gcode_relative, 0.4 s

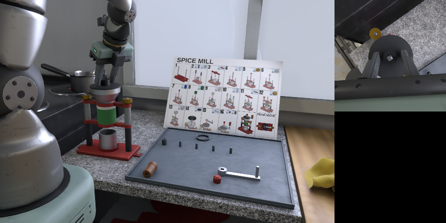R 489 77 237, 23 40 -89, 86 -50 0, 41. Camera -289 -352 414, 91 27 -30, 29 -96 1

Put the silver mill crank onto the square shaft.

G91 G1 X-2.3 Y-13.4 Z24.2 A-1.1 B0.6 C1.0 S40.5
